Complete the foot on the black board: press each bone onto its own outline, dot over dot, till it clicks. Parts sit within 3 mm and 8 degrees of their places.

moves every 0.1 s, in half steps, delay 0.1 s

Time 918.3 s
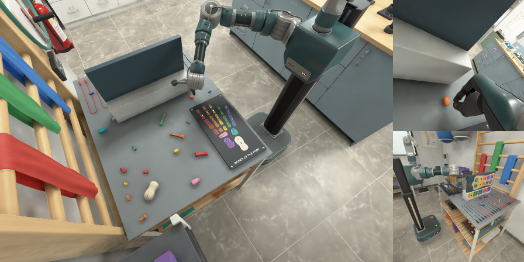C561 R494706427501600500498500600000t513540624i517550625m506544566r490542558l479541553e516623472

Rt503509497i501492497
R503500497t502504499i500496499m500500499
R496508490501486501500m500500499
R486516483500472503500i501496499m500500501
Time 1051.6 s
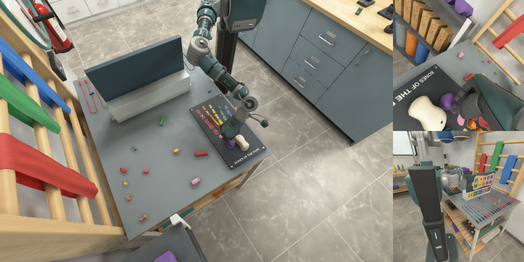C561 R538706352499600500423499437000t514535624i516553626m507543569r490541561l478540555e502637425

R470422498500514508500t501496500i499507500m500500504r500499503l501499503
R449396500500520511500t501489501i498516501m500500505r500499505l500499504e489446506
R435388502500520511500t500490501i498514501m500500504l500499504
R425392504501520510500l500500502
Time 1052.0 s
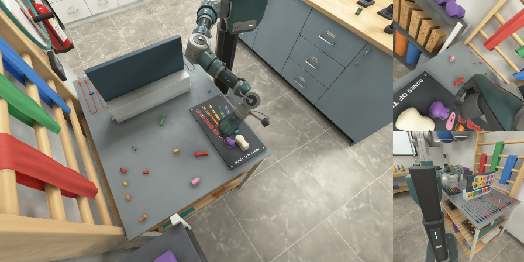C561 R532693351493600502418495444002t515533624i516558625m507543572r490540564l479539557e500629426

R419400507503518511500
R415404511501516510500
R412408516501514507500
R407414522501512507500e455458525
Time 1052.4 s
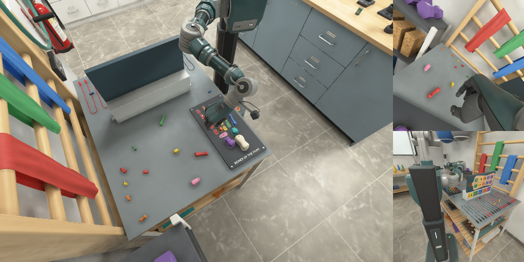C561 R512668352486599504411489457012t515528624i515566626m507543574r490540566l478539559e490617430

R402418526501510507500
R399424529501508504500
R398430530501506504500
R395434533500506503500
